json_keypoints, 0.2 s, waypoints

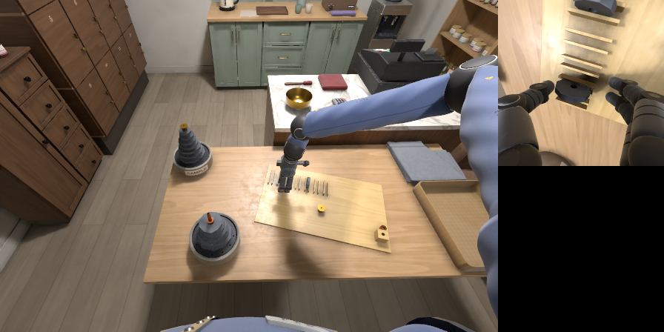R 786 -164 859, 20 4 -98, -98 6 -20, 95, tips 0 -60 177, 15 58 178, -15 58 178. Base. Head 0 50. Camera 136 -6 1726, 64 0 -77, 0 -100 0
{"arm": {"points": [761.3, -168.9, 976.7, 841.9, -167.5, 870.7, 729.1, -160.8, 847.7], "thumb": [0.0, -59.7, 176.8], "index": [15.2, 57.9, 177.9], "middle": [-15.2, 58.3, 177.7]}, "base": [0.0, 0.0, 0.000], "head": [0.001, 0.872]}

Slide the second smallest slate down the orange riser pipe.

{"arm": {"points": [752.9, -167.1, 970.6, 834.1, -165.5, 865.0, 720.9, -158.8, 841.5], "thumb": [0.0, -60.6, 176.3], "index": [15.2, 58.3, 177.9], "middle": [-15.2, 58.6, 177.7]}, "base": [0.3, -0.4, 0.000], "head": [0.006, 0.872]}
